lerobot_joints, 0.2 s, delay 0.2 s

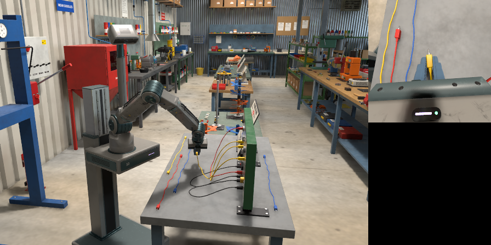R joints 15 50 51 114 -4 37 -99, 401 288 69, -35 45 -82, 79 62 0, 12. Torso joints 511. Base. Camera 1414 -1192 773, -58 77 -28, 80 60 0
{"j1.pos": 14.7, "j2.pos": 50.3, "j3.pos": 50.6, "j4.pos": 114.4, "j5.pos": -4.0, "j6.pos": 36.7, "j7.pos": -99.1, "grip.pos": 11, "t1.pos": 511.4, "forward.pos": 0.0, "left.pos": 0.0, "turn_left.pos": 0.0}

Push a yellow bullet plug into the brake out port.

{"j1.pos": 27.2, "j2.pos": 38.0, "j3.pos": 54.2, "j4.pos": 115.4, "j5.pos": 8.0, "j6.pos": 37.7, "j7.pos": -92.4, "grip.pos": 0, "t1.pos": 510.8, "forward.pos": -0.1, "left.pos": 0.0, "turn_left.pos": 0.0}
